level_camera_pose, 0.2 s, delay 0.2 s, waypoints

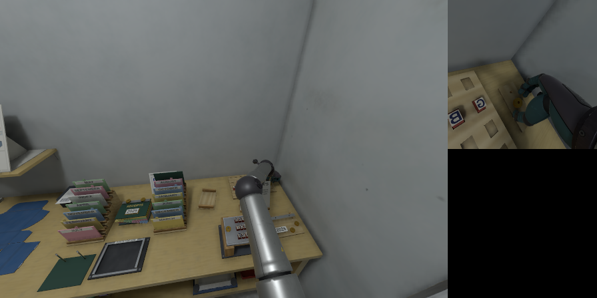R 322 752 747, 0 100 0, 79 0 61, 39, tips 15 19 125, 24 74 125, 7 74 125, -10 40 66, -22 39 59. Base. Camera 785, 0 54 84, 100 0 0
R580688437500600500579500561039t500500500i500500500m500500500r500500500l500500500 B500500500

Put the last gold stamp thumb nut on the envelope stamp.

R580690437500600500580500560040r500501499
